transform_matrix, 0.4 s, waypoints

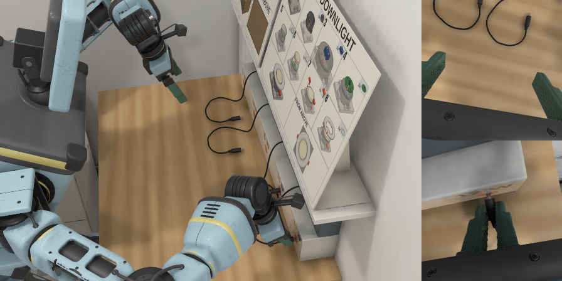R 626 -256 48, 46 0 -89, 1 -100 0, 12. L 438 173 198, 42 0 -91, 0 -100 0, 110. Camera 375 -941 1067, 9 71 -70, 99 -16 -3
right matrix: 0.890 0.008 0.455 0.626 0.007 -1.000 0.005 -0.256 0.455 -0.001 -0.890 0.048; gripper: 0.012
left matrix: 0.908 0.001 0.419 0.438 0.001 -1.000 0.001 0.173 0.419 0.000 -0.908 0.198; gripper: 0.110

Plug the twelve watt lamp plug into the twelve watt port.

right matrix: 0.887 0.008 0.462 0.640 0.007 -1.000 0.004 -0.256 0.462 -0.001 -0.887 0.048; gripper: 0.000
left matrix: 0.908 0.001 0.418 0.438 0.001 -1.000 0.001 0.173 0.418 -0.001 -0.908 0.198
